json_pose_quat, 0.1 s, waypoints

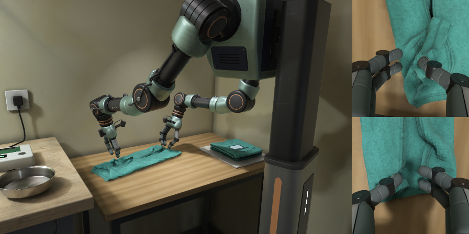R 533 -125 49, 14 35 -93, 99 -7 12, 23, tips 0 -20 145, 12 19 146, -12 20 147. L 602 143 63, 2 -27 -96, -97 25 -9, 23, tips 0 20 146, 12 -19 147, -12 -20 147. Base. Camera -364 858 520, 63 -74 -24, -76 -65 1
{"right": {"position": [0.533, -0.125, 0.049], "rotation": [0.080, -0.710, -0.678, -0.174], "gripper": 0.023, "thumb": [0.000, -0.020, 0.145], "index": [0.012, 0.019, 0.146], "middle": [-0.012, 0.020, 0.147]}, "left": {"position": [0.602, 0.143, 0.063], "rotation": [0.075, 0.603, -0.786, 0.114], "gripper": 0.023, "thumb": [0.000, 0.020, 0.146], "index": [0.012, -0.019, 0.147], "middle": [-0.012, -0.020, 0.147]}, "base": [0.000, 0.000, 0.000]}

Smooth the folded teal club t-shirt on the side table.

{"right": {"position": [0.531, -0.125, 0.064], "rotation": [0.100, -0.714, -0.675, -0.157], "gripper": 0.022, "index": [0.012, 0.020, 0.147]}, "left": {"position": [0.595, 0.142, 0.078], "rotation": [0.070, 0.604, -0.787, 0.105], "thumb": [0.000, 0.021, 0.145], "middle": [-0.012, -0.019, 0.147]}}
